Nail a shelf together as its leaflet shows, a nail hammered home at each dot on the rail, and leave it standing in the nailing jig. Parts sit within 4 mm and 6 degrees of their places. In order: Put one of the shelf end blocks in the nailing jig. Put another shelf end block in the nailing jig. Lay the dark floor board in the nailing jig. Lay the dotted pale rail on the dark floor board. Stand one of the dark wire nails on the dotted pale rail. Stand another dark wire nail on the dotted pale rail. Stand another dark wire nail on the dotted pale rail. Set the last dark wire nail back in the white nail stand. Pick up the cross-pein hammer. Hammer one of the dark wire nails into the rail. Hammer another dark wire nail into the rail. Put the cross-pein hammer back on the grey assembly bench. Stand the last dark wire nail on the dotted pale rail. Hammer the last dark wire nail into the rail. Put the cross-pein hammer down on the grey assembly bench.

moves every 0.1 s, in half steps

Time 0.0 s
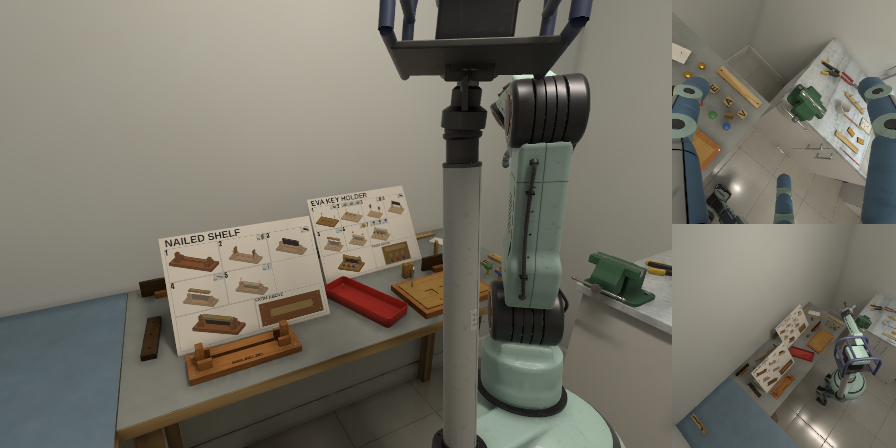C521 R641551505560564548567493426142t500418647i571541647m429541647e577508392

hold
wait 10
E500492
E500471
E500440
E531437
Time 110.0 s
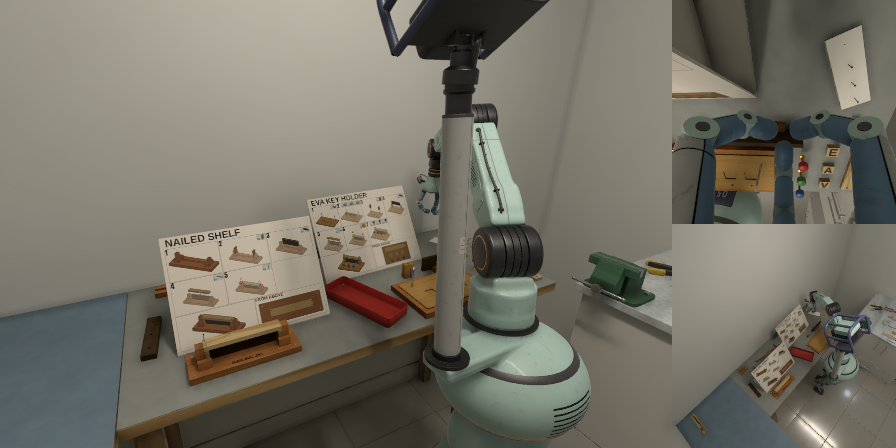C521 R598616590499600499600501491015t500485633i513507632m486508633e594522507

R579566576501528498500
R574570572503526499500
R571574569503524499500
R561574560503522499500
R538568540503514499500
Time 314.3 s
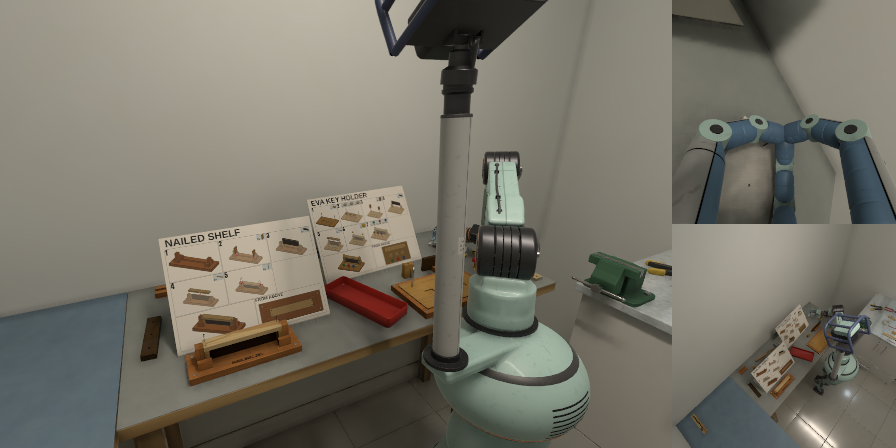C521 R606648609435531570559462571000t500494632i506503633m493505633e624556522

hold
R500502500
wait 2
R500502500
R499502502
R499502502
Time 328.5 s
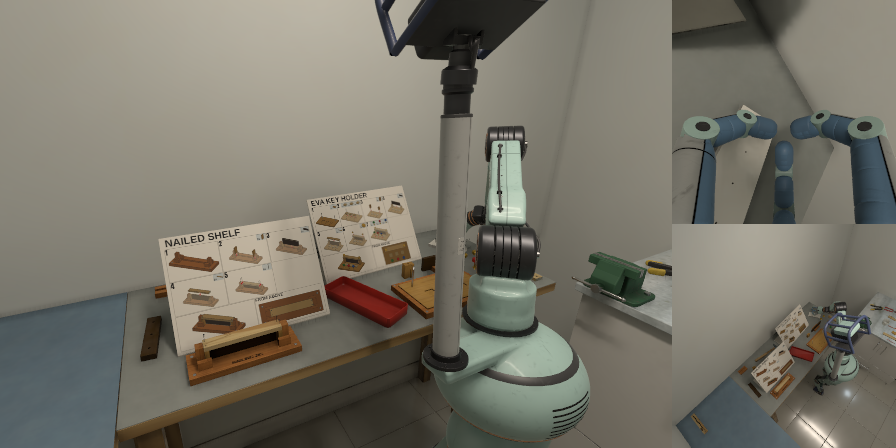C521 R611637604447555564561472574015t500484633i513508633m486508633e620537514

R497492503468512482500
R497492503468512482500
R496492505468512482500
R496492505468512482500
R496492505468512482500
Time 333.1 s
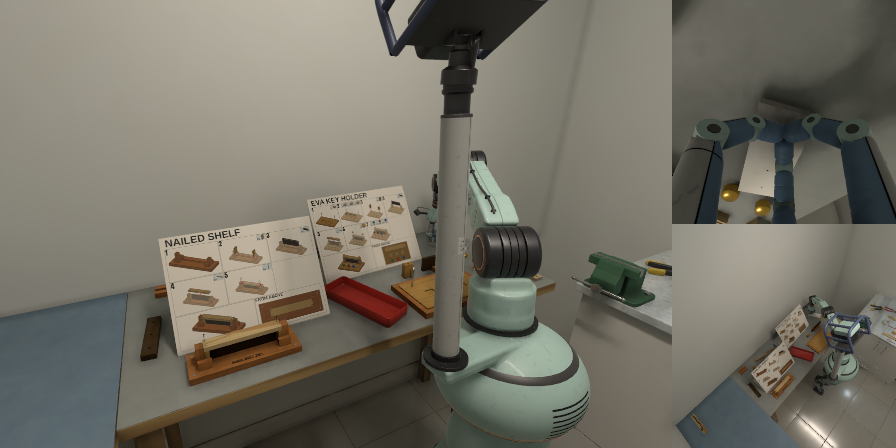C521 R608651607500600500579500562001t500492633i507504633m492504633e600557527

Rt500502498i496498496m504498497
Rt500507493i489494489m511494489
Rt500511489i483491482m517490482
Rt500511491i483491484
Rt500510493i485493487m513492488
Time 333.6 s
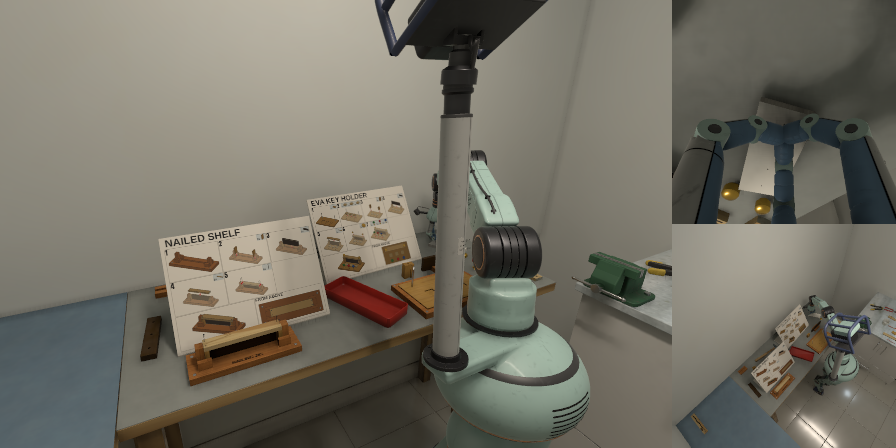C521 R608651607500600500579500562000t500494631i506502631m494503631e600556527

Rt500510492i484492486m514492487
hold
Rt500511492i483492485m515491486
hold
R500500500
R500492500
R500478500t500511491
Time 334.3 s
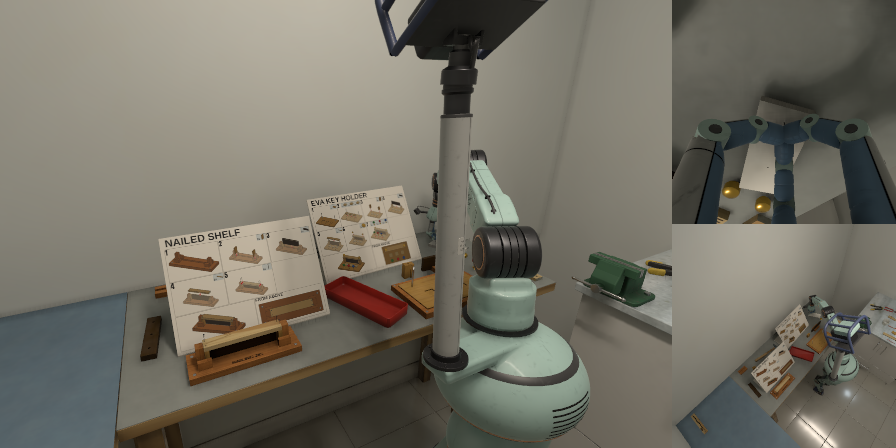C521 R608650607500600500579500562000t500494631i506502632m495503632e600556527

R500464500m515491485
R500460500
R500462500
R500476500
R500490500
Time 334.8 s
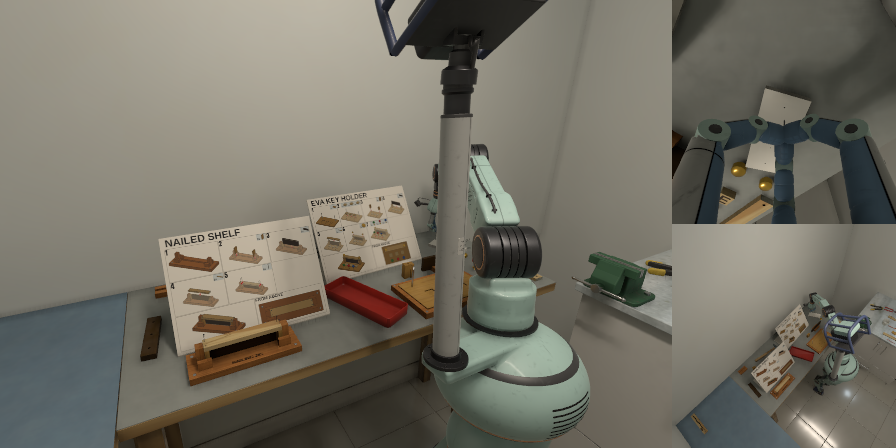C521 R608641607500600500579500562000t500494631i506502632m495503632e600551525

hold
hold
R499494471
R498486438
R496478412
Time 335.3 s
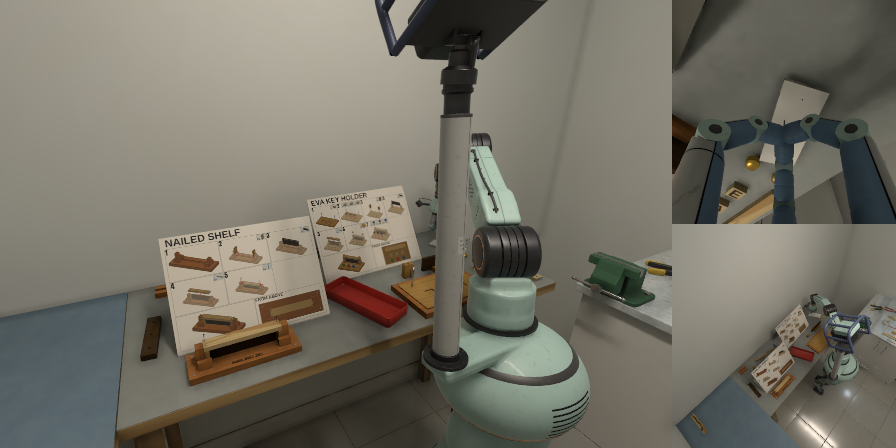C521 R608639598500600500579500562000t500494631i506502632m495503632e599543521

R495478398
R494478394498500499500
R496480396
R495482413
R496488436
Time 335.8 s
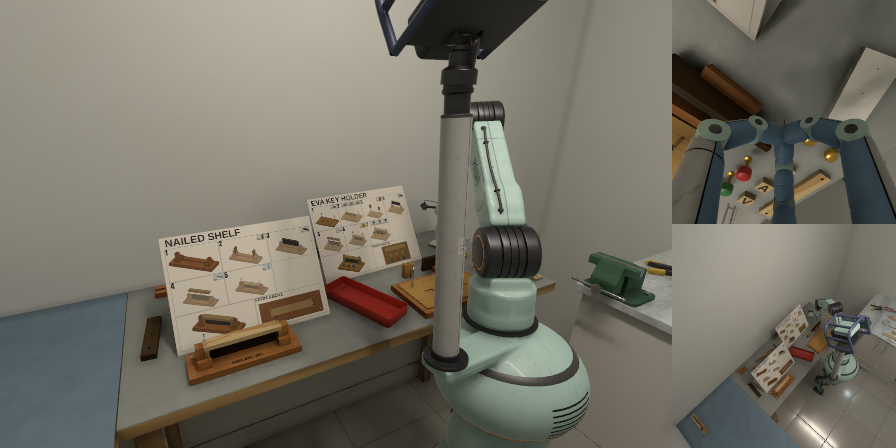C521 R606634573500600501579500562000t500494631i506502632m495503632e597520504

R499494465
R500498489
hold
hold
B500501500
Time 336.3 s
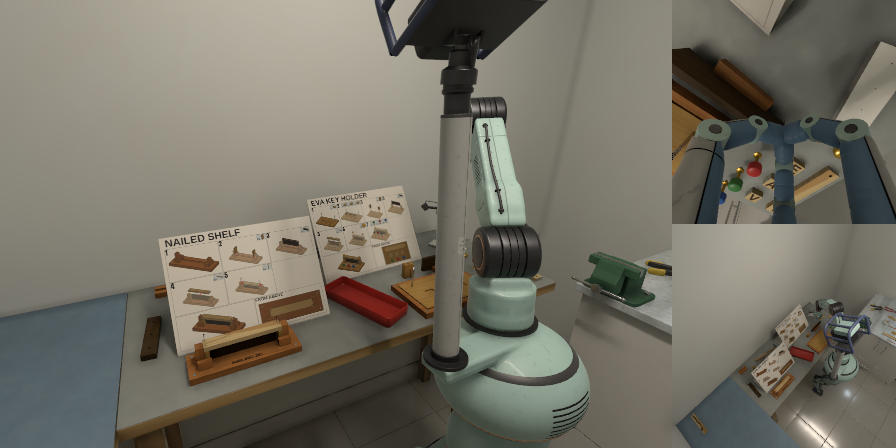C521 R606633570500600500579500562000t500494631i506502632m495503632e597518502

B500505500
B500511500
B500516501
B500522501
B500526501
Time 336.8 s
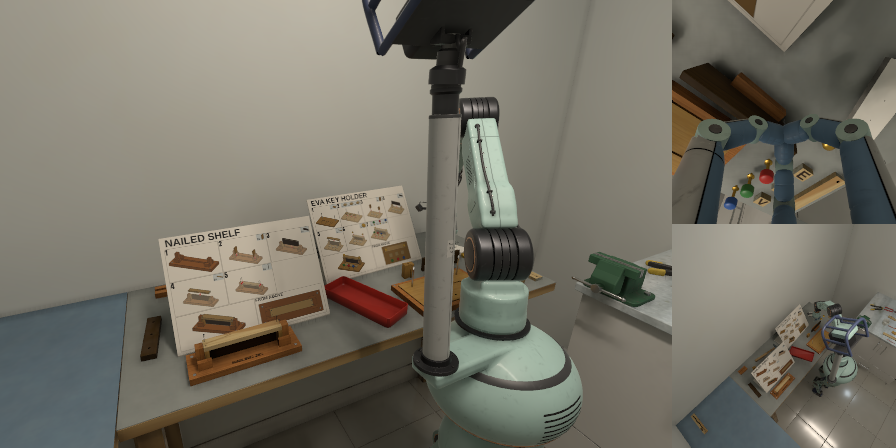C521 R599633566500600500578500562000t500494631i506502632m495503632e591518499

B500530501
B499532501
B499534501
B500535502
B500535502
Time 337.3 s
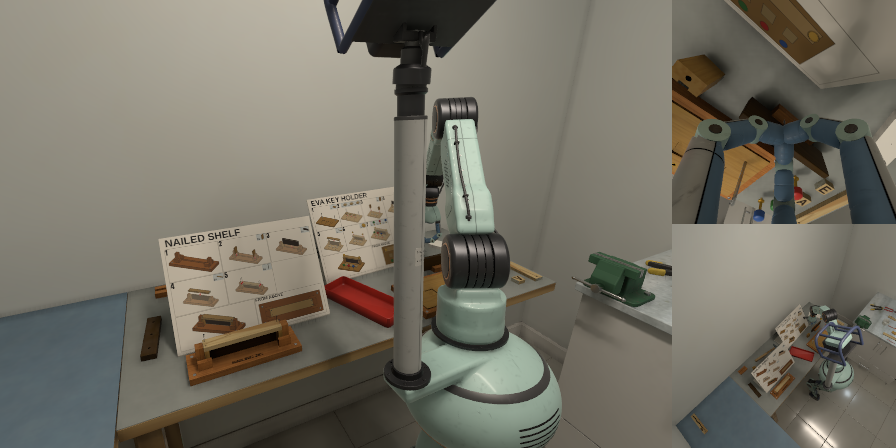C521 R581633558500600500578500562000t500494631i506502632m495503632e575518491

B500535501
B500534501
B500532501
B499528501
B499525501
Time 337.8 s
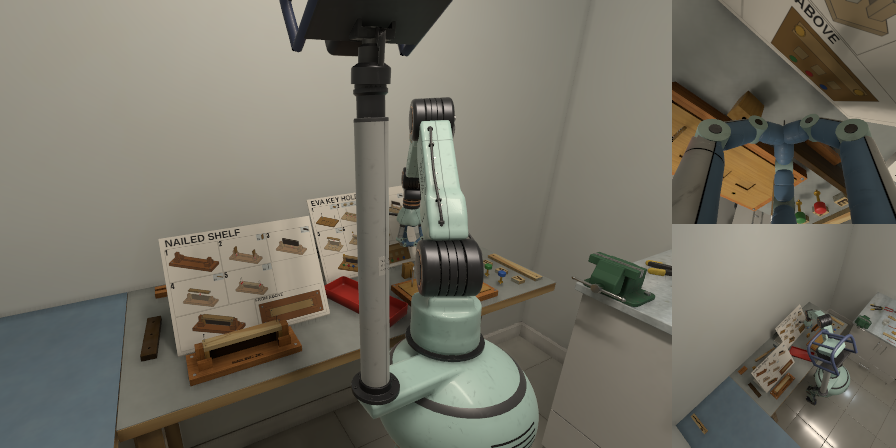C521 R565633550500600500578500563000t500494631i506502632m495503632e558518483

B500520501
B500515501
B500510501
B500505500
hold
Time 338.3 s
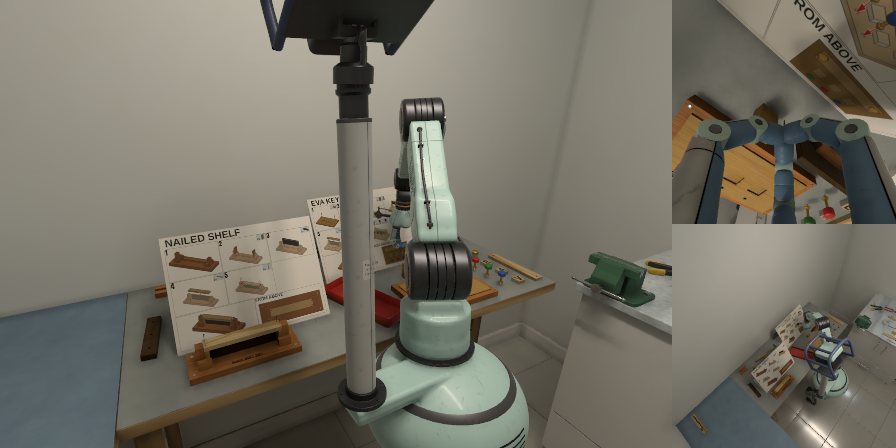C521 R559633547500600500578500563000t500494631i506502632m495503632e551518479

hold
hold
hold
hold
R476484479500494500500
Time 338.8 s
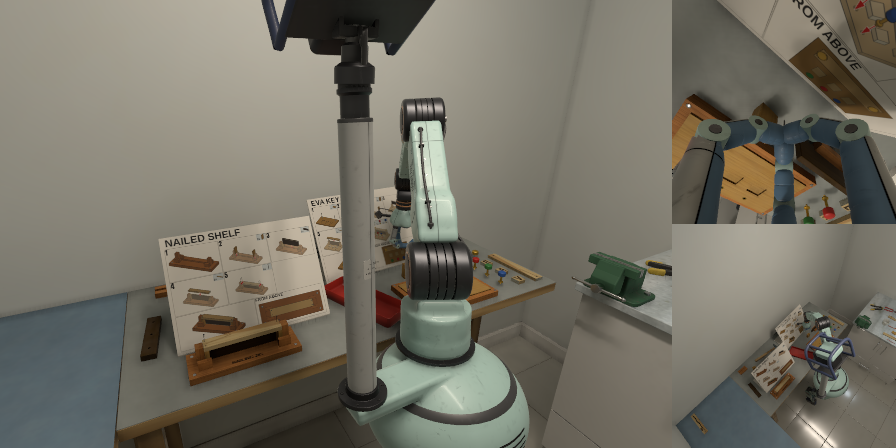C521 R559633547500600500577500563000t500494631i506502632m495503632e552518479

R452468455500486500500
R431456438500480500500
R420450428499478502500
R416450422499478502500
R414452421499476502500
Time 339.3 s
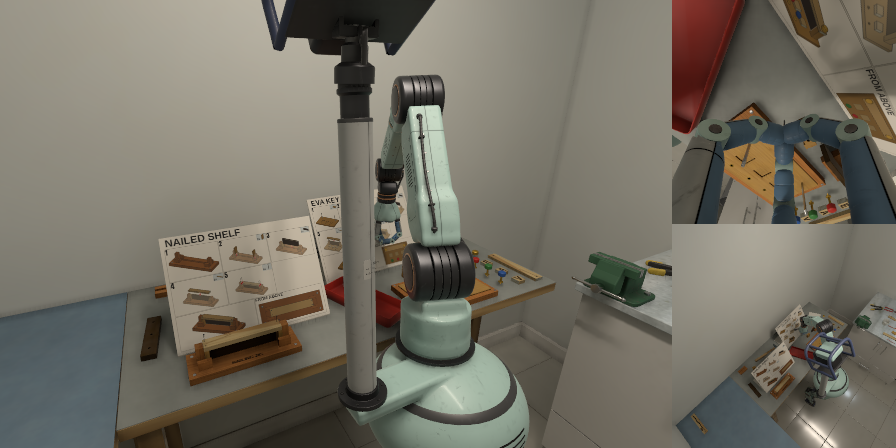C521 R539621529500600500564500577000t500494631i506502632m495503632e544505463

R410454420499476502500
R411458418499476502500
R411464418499474502500
R409468417497474501500
R408470416497474501500
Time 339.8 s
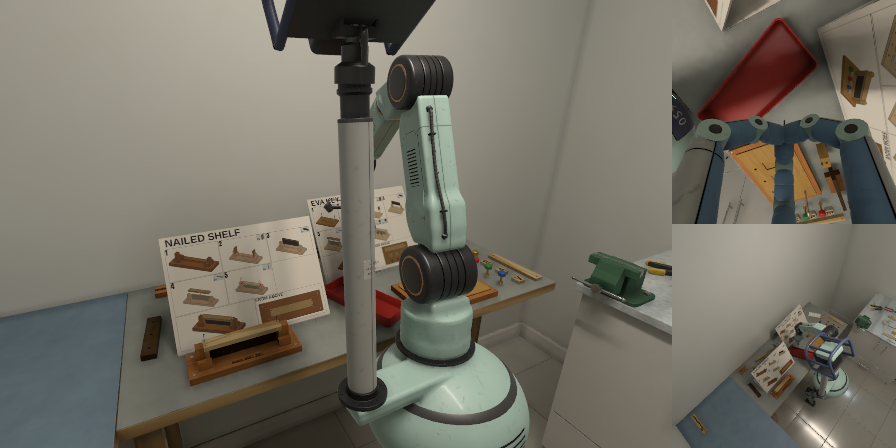C521 R514610507500600501544500590000t500494631i506502632m495503632e540497442

R406474416497474503500
R408480416498476504500
R408484416498476504500
R406488416497474501500
R407494414497474501500
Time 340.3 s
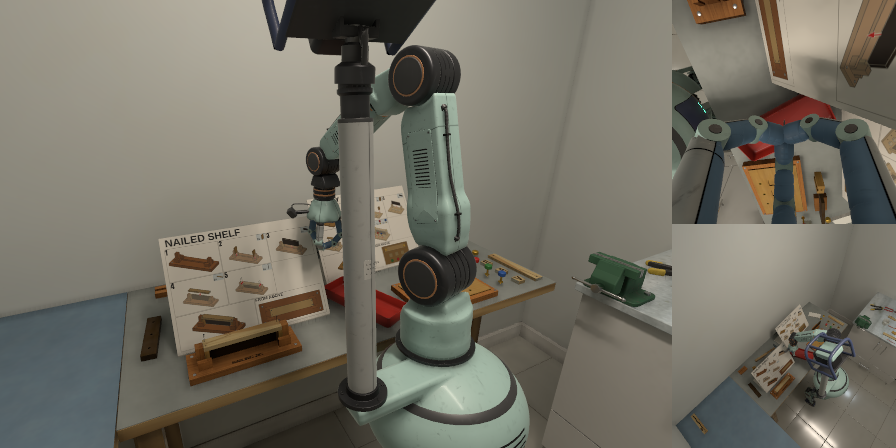C521 R489606484499600500521500598000t500494631i506502632m495503632e540495432

R403500412497472503500
R404504415497474503500
R404508415498474504500
R404512415498474504500
R405518413497474501500
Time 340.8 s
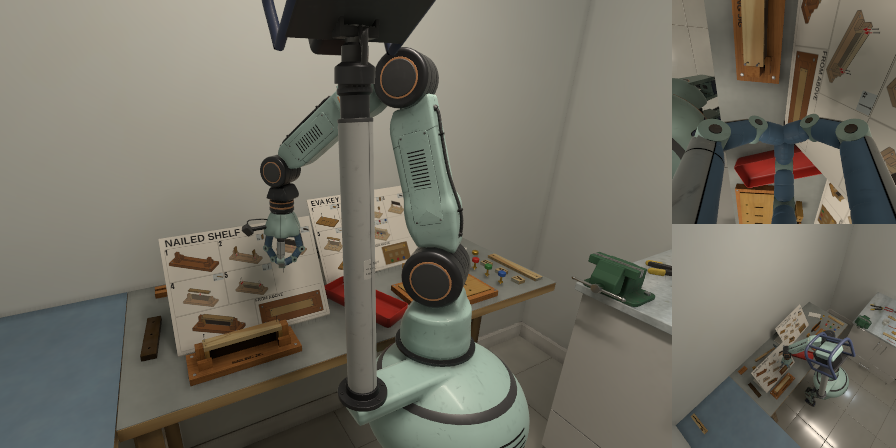C521 R463608460498600499496501600000t500494631i506502632m495503632e532496431

R406522416497474501500
R407526418497474503500
R406532416498474504500
R409536417498476504500
R408540416497476503500
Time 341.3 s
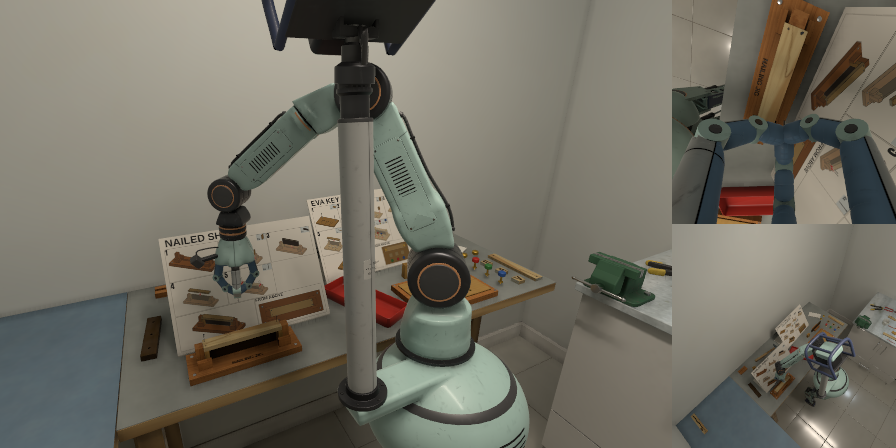C521 R438616438498600498472501596000t500494631i506502632m495503632e512502430

R410544422497476501500
R420546428499478502500
R446546453498486504500
R475544478498494504500
R492528494499498502500
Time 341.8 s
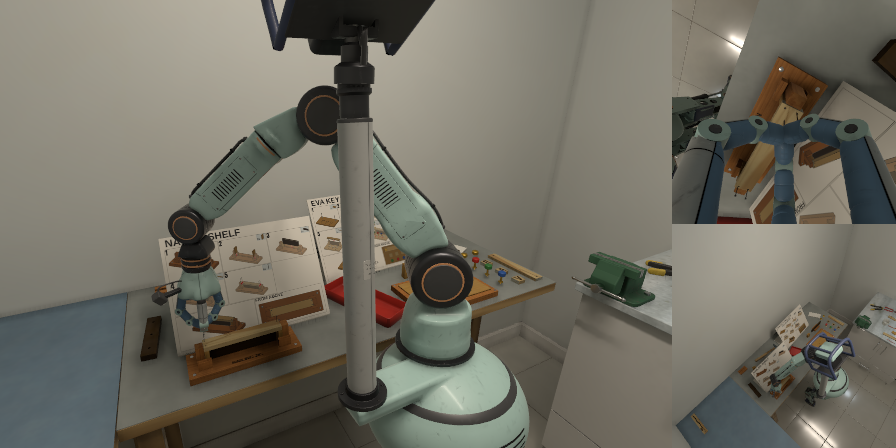C521 R424627425497600497459502591000t500494631i506502632m495503632e495512426

hold
R500500500
hold
R500498500
R501490503
R501482503
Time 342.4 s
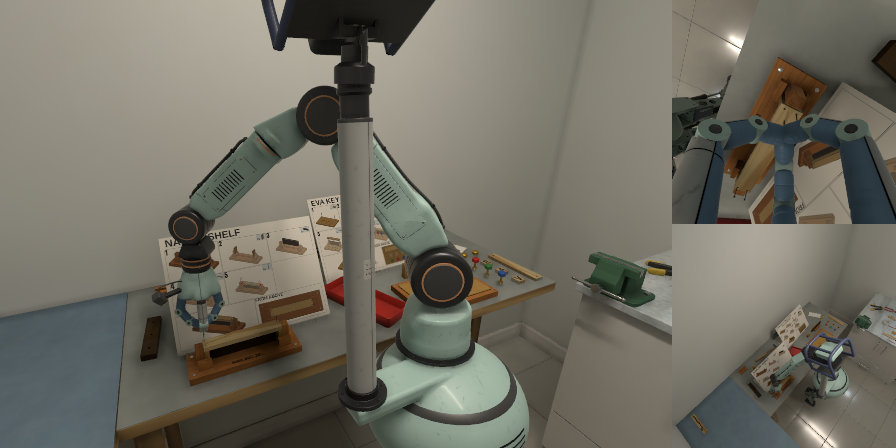C521 R424626425497600497459502591000t500494631i506502632m495503632e495512426

hold
R500508500
R500566500
R499612502
R499578502
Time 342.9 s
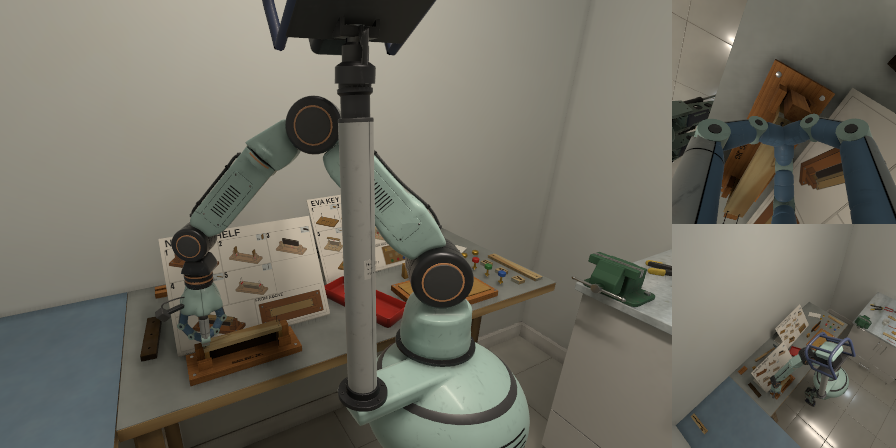C521 R424639425497600497459502591000t500495630i505502630m495503630e490516426

R503528499t500509494i485492488m514492489
R501498498i484492487m514492488
R501490498t500510493m515492487
Ri483492485m515492485
Rt500511492m516491486
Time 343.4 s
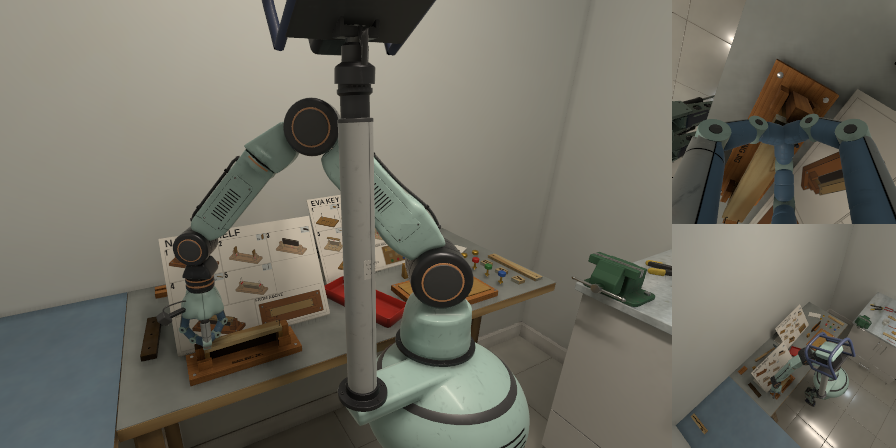C521 R424639425497600497459502591000t500494631i506502632m495503632e489517426

Rt500509494i485493488m513492489
R500498500t500507496i489494492m510494492
Rt500504498i492496495m506496495
Rt500502499i495497497m503497497
R500496500
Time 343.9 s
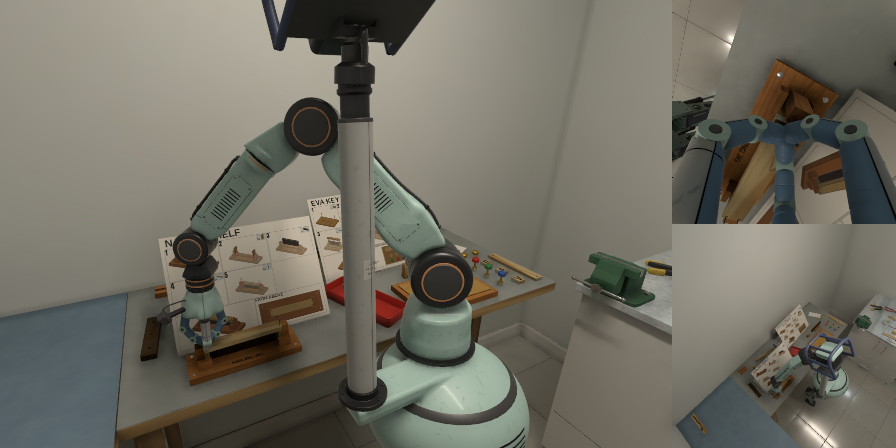C521 R424639425497600497459502591000t500493632i506503633m494504633e489517426

R500490500
R500486500
R500484500
R498488499
R498494499
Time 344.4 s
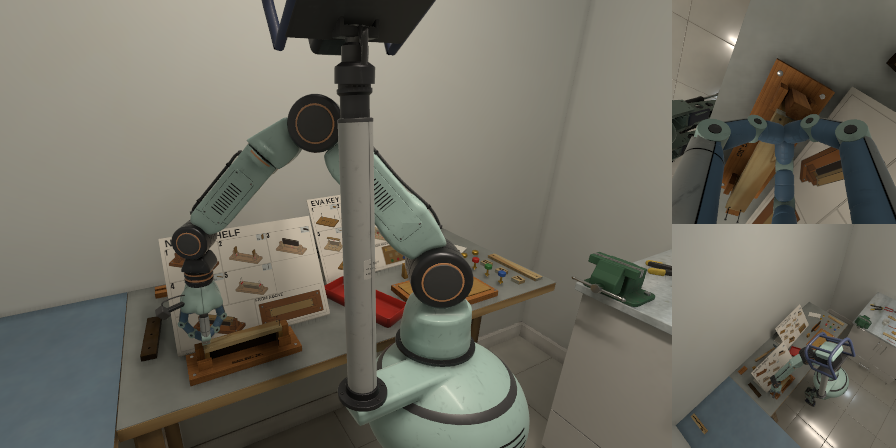C521 R424635425497600497459502591000t500493632i506503633m494504633e491515426

hold
hold
R500478500
R500456500
R502448501
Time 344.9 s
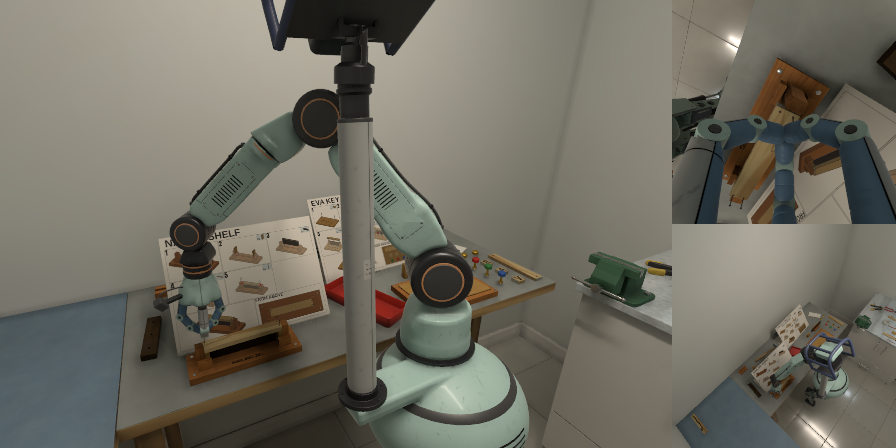C521 R424629425497600497459501591000t500493632i506503633m494504633e493513426

R502454501
R500472500
hold
R497498501
hold
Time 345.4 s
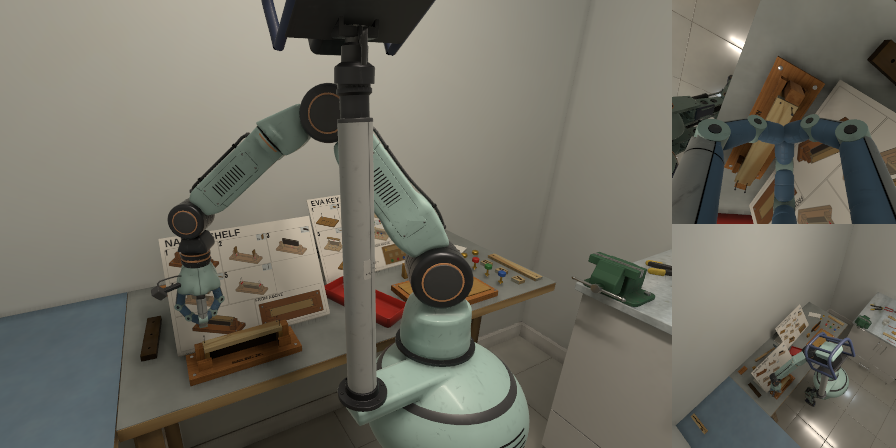C521 R424624425497600497459502591000t500493632i506503633m494504633e496511426

R500500500i495497496
Rt500497500i501500498m498500498
Rt500486502i512507500m488506500
Rt500479501i518511500m482510501
Rt500482500i517510500m484510501
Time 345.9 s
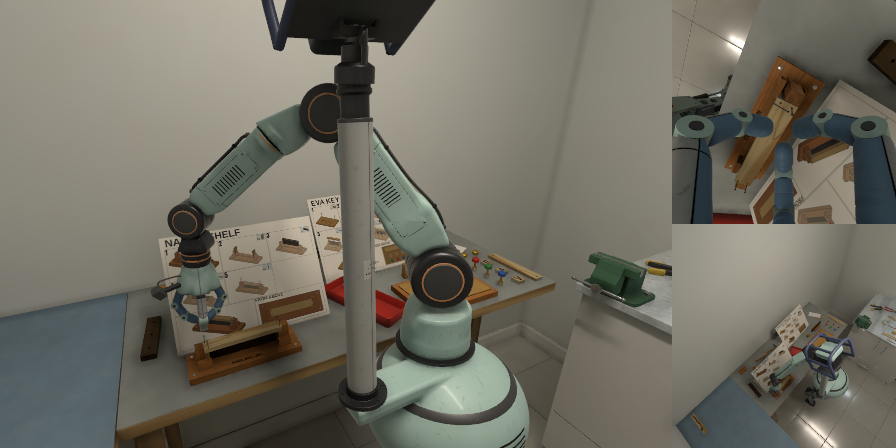C521 R424624425497600497459502591028t500477633i518511633m482511633e496511426

Rm490506500
hold
Rt500499500
hold
hold
R502502501498520499500t500507500i490495500m509495500
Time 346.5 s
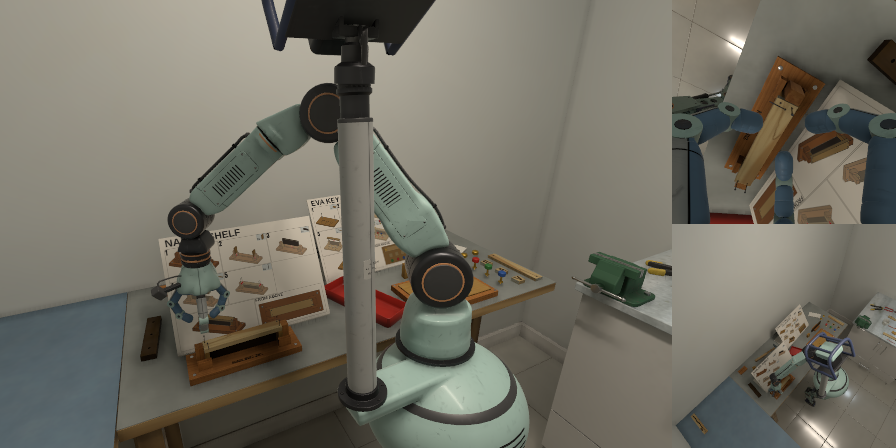C521 R424624425497600497461502592042t500471633i525514632m475515632e496511426

R503504499499542497500
R503506499501560498500i496498500m504497500
R503508499501570498500t500503500i497498500m504498500
R503508497502576496500t500502500
R505508498500576496500t500503500m502499500
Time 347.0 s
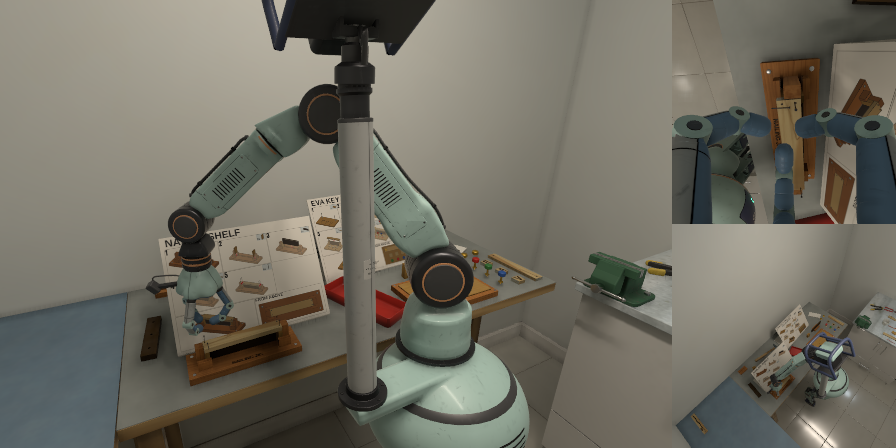C521 R425626425498600499522502598024t500479633i517510633m484510633e496511425

R504508500499574497500t500500499i499499499m501499499
R504508500501574498500t500502499i496497498m504497498
R503508499501574498500t500501499i499499499m501499499
R503512497501574498500t500503499i497498498m503498498
R503528499501568498500t500501501i502501501m498501501
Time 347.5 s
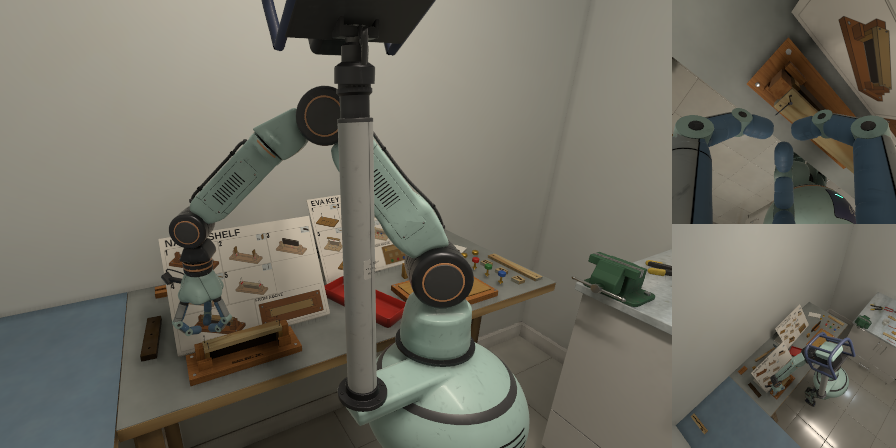C521 R426629424499600500580501560017t500481631i514508631m486508631e495512425

R500540500501554498500t500501501
R500528500499530497500i502501502
R500510500
R500500500
hold
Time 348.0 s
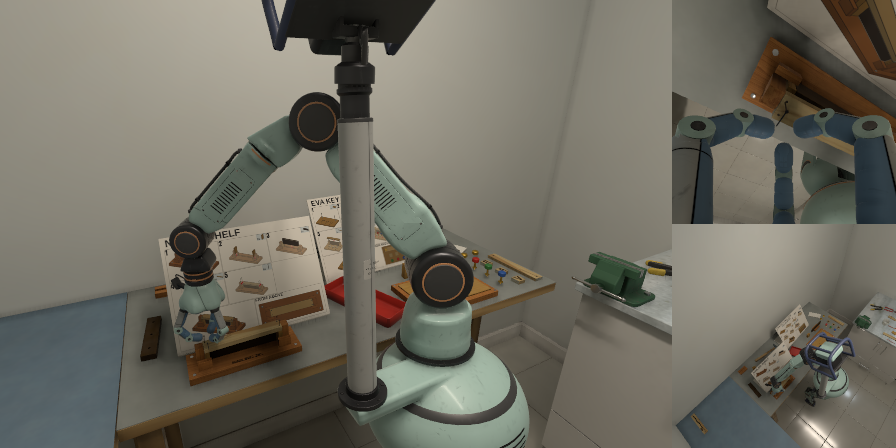C521 R426634424500600499590500544020t500482632i516509633m484509632e491514425

R500502500
R500512500502500501500
R501522498
R499522497
R498518499
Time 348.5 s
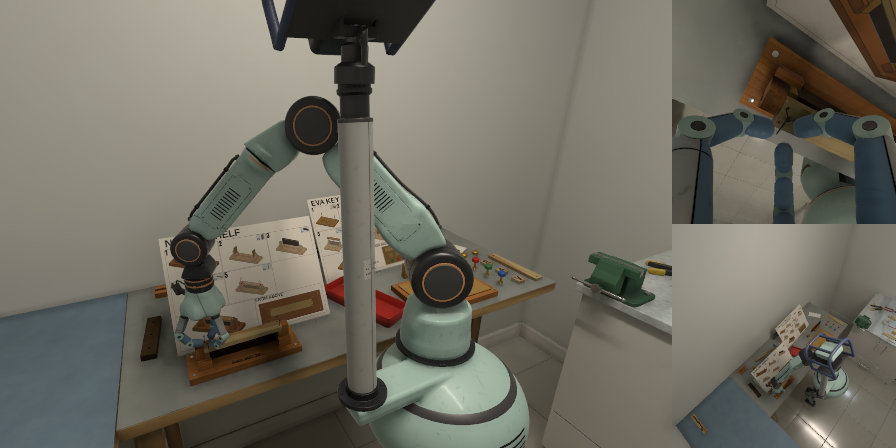C521 R426638424500600500590500544020t500482632i516509633m484509632e489516425

R500514500
R502512501
R500508500
hold
hold
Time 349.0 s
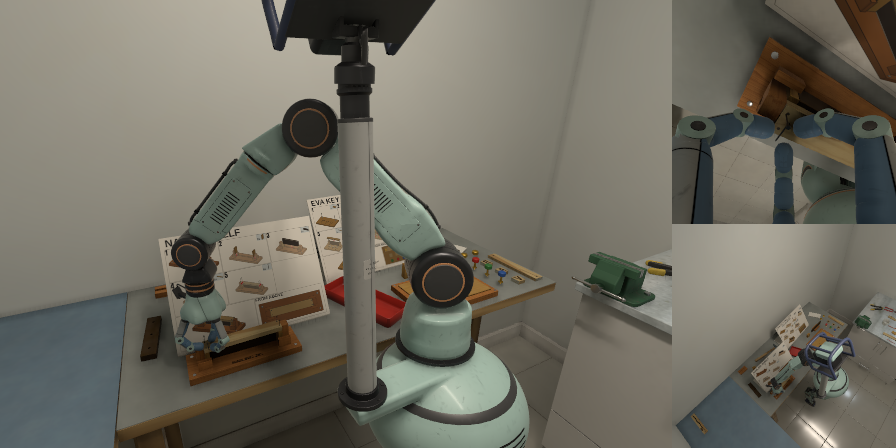C521 R426640424500600500590500544020t500482632i516509633m484509632e488517425

hold
hold
hold
R500504500
R500506500
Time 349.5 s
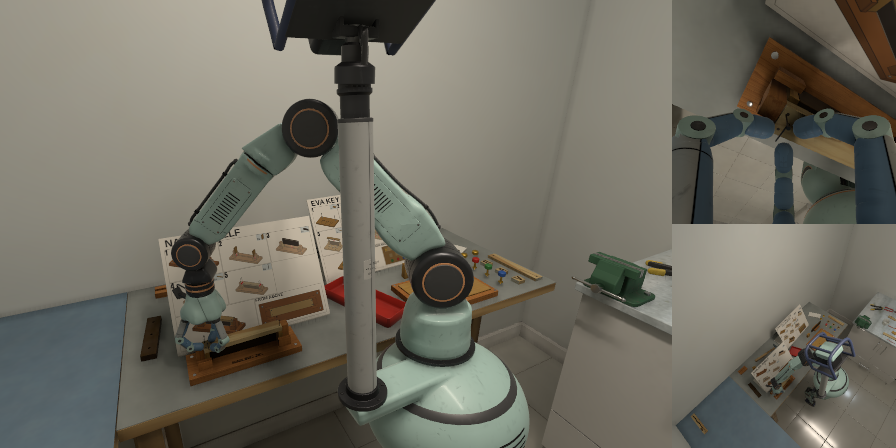C521 R426640424500600500590500544020t500482632i516509632m484509632e488517425

hold
hold
R501502498t500505500i497498501m504498500
R500500500
R500500500t500502500i496498501m504498500
Rt500499499i496498500
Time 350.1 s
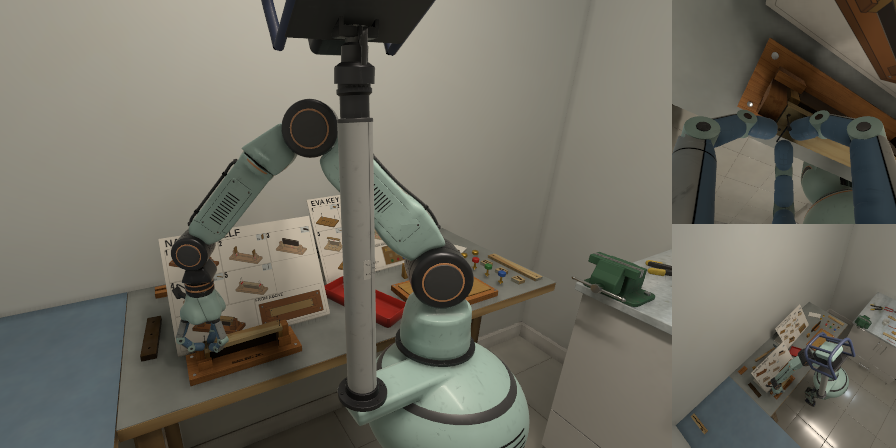C521 R426640424500600500590500544014t500484633i512507632m487507633e488517425

Ri496498500m500500499
Rt500499500i496498501m500501500
Ri496498500
Ri496498500
Ri496498500
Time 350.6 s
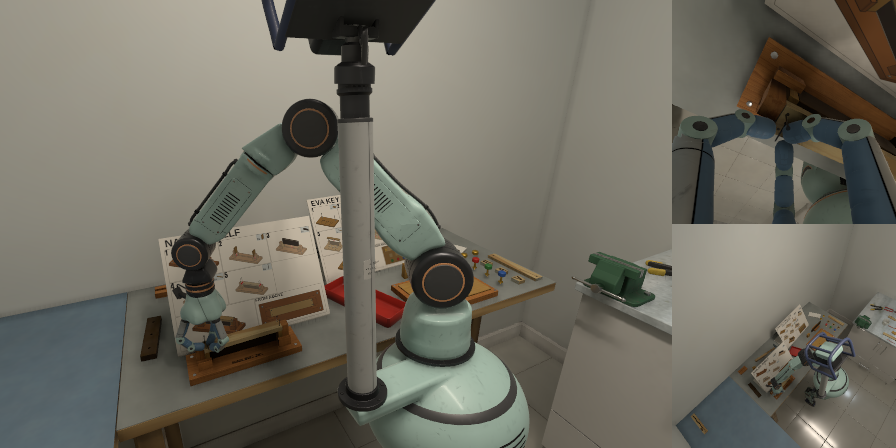C521 R426640424500600500590500544010t500483633i506504632m487508633e488517425

Rt500502499i499499499m503498498
Rt500504497i498498497m505497496
Rt500504498i499499498m504497497
hold
Rt500503499i499500500m502499500
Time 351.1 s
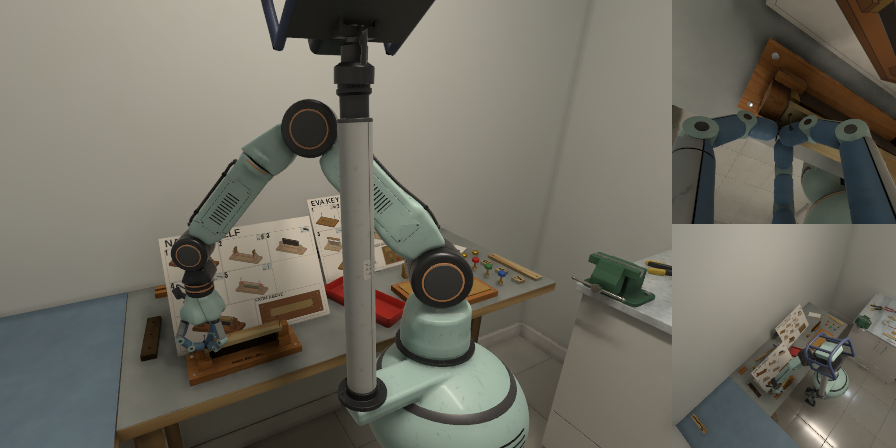C521 R425640424500600500590500544005t500485632i504502630m490505630e488517425

Rt500503499i498500500
Rt500504498i498499499m502499499
Rm503499499
Rt500504498i498499499
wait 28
R502498501
hold
